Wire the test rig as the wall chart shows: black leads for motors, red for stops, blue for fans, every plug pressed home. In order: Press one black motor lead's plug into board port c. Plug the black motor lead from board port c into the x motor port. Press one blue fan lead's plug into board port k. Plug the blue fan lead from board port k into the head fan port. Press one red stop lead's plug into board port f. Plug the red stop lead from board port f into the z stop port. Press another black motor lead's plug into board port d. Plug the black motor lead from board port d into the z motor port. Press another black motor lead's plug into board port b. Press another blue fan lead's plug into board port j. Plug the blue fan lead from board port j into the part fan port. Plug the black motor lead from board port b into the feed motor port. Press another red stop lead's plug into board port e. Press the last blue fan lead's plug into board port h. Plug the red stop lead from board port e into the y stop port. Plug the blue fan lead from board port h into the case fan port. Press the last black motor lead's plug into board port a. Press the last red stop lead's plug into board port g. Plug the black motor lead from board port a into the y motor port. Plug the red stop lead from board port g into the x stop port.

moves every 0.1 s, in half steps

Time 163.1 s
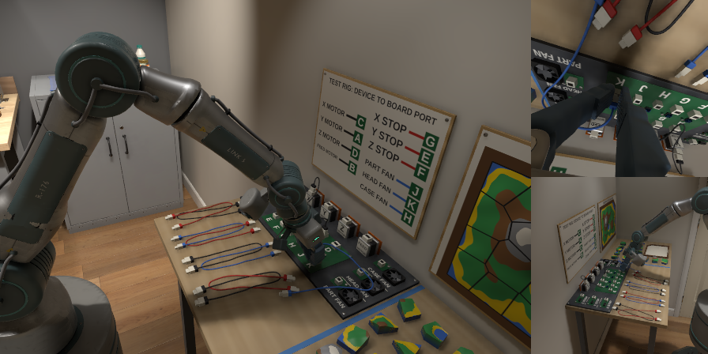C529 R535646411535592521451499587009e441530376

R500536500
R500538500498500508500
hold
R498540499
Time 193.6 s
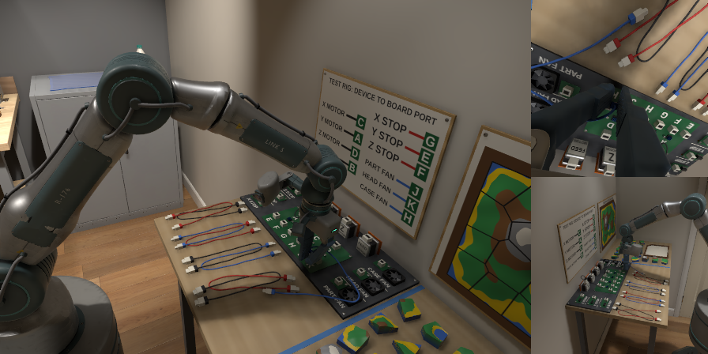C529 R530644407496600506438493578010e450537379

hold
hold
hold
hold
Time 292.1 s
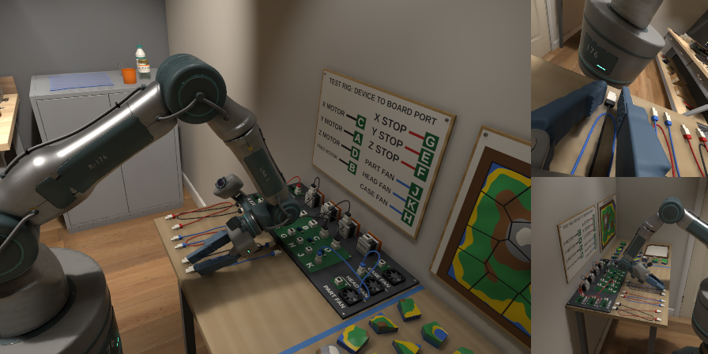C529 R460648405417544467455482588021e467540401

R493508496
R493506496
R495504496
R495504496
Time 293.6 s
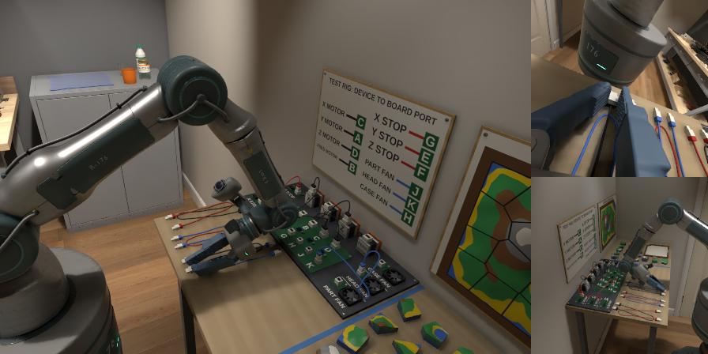C529 R459650404417544467455482588015e467541402

hold
hold
R503490497
R513482493503500499500
R535474488505500491500
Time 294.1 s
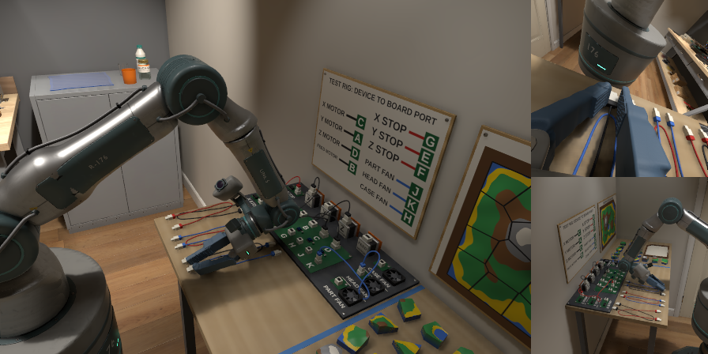C529 R460648404417544467455481588015e467540401

R558470482509500484500
R584468479513500477500
R601470481517498471500
R613472487517498467500
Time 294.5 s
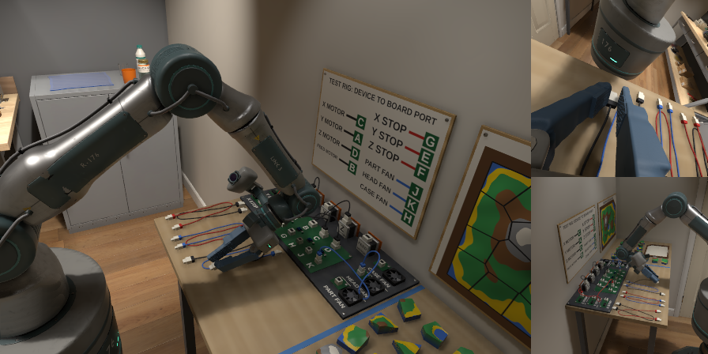C529 R476643401424559472453481586015e466534394

R616472496519498464500
R617472509521498462500
R616472521523496458500
R612472537523496455500
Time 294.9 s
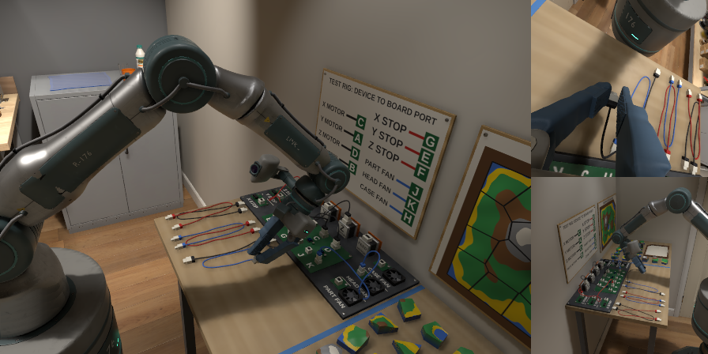C529 R501637402443580481446481582015e465530388

R604470552524498454500
R594470567526498454500
R583472576527498453500
R571476583525498452500
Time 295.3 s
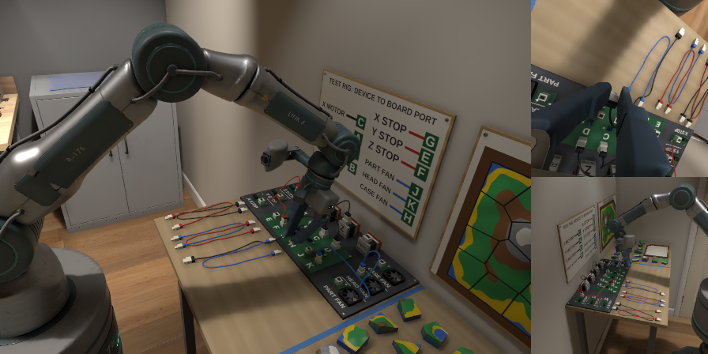C529 R521632415471596496439485578015e460526388

R557480590527500453500
R547486596527498453500
R538492597528498454500
R529504592526498454500
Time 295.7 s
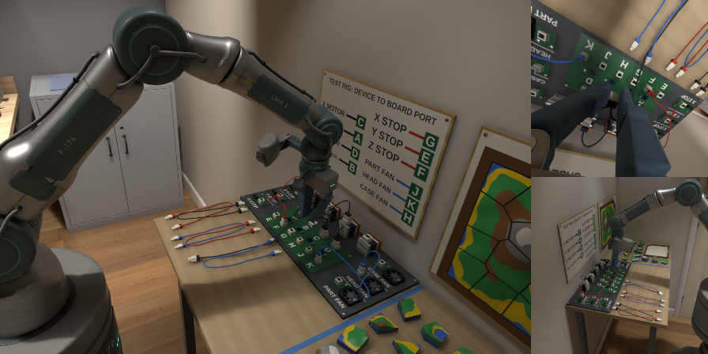C529 R532630434503599513435492575014e453520390

R523514583525498456500
R514528565522498462500
R510538545519500471500
R504540524511500483500
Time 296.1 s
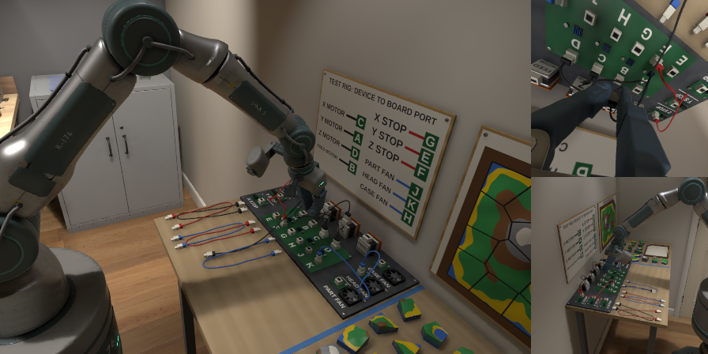C529 R536635447528592528433498574014e450518393

R500536508
R497526503
R497516500
R496508499
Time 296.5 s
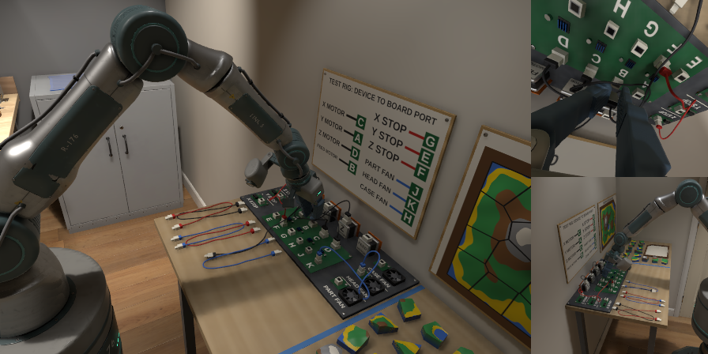C529 R536641449530591529432499574015e452521395

R497504497
hold
R499500499
hold
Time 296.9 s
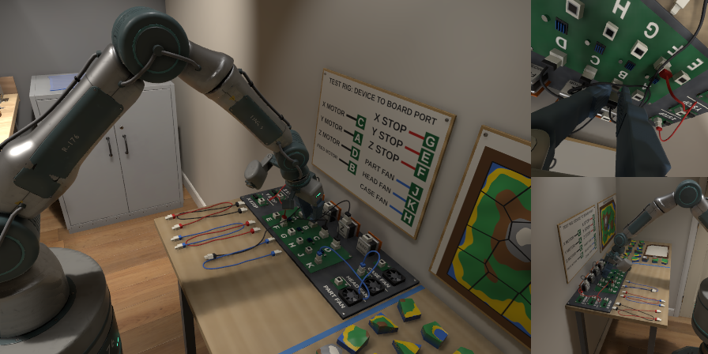C529 R536642449530591529432499574015e453521395

hold
hold
hold
hold
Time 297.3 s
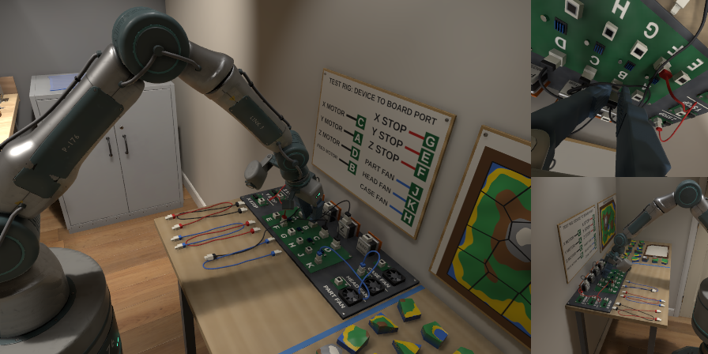C529 R536642449530591529432499574015e453521395

R497500497503502500500
R497504497504502498500
R499506499506504497500
R499506499
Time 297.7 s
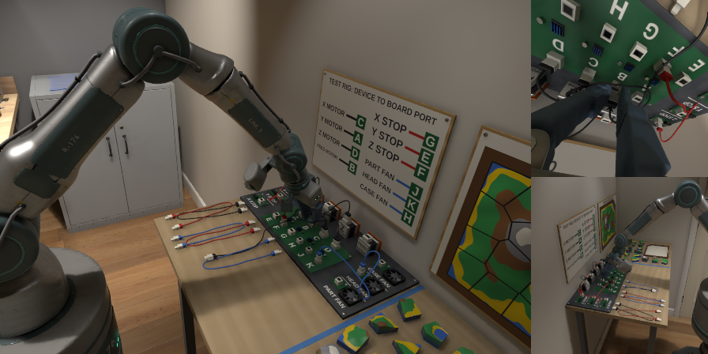C529 R536643449532590531434498575015e453522395

R499504499503502497500
R497504500501500499500
R497504500
R499504499
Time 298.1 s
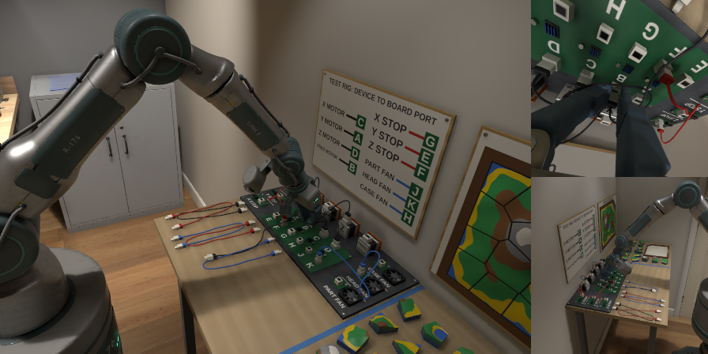C529 R536645449533589531434498575015e453522396

R499504499
R497504497
R499506499
R499506499
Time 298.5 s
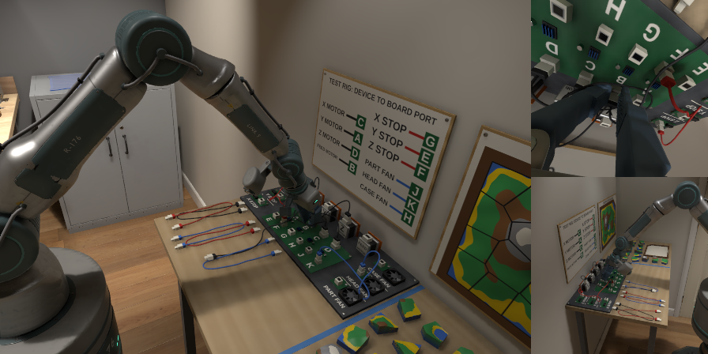C529 R536646449533589532434498575014e454523396

R499506499
hold
hold
R499512499
R499518499499500504500
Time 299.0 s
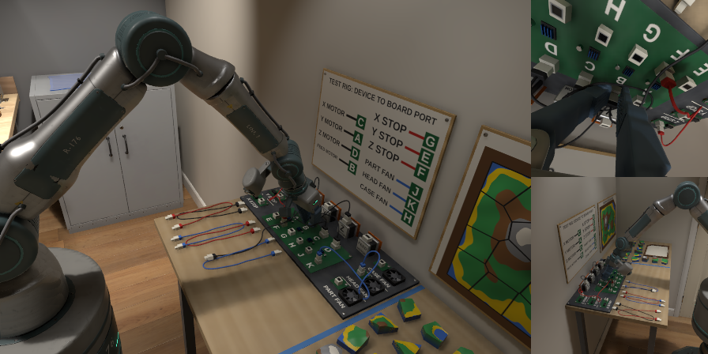C529 R536646449533589532434498575014e454523396

R499524499
R499530499496500504500
R499532499
R499526499
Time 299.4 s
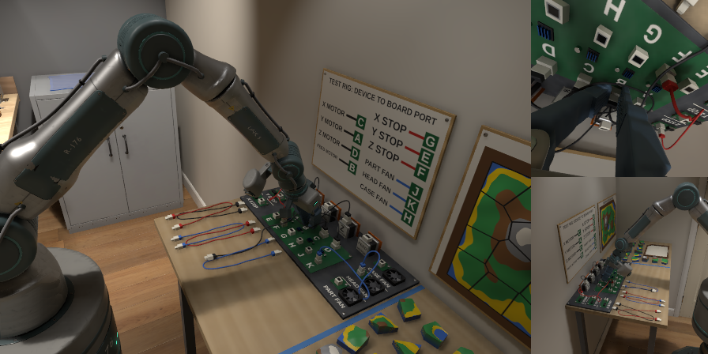C529 R536648449533589531434498575014e455524397

hold
R497526497497500506500
hold
hold
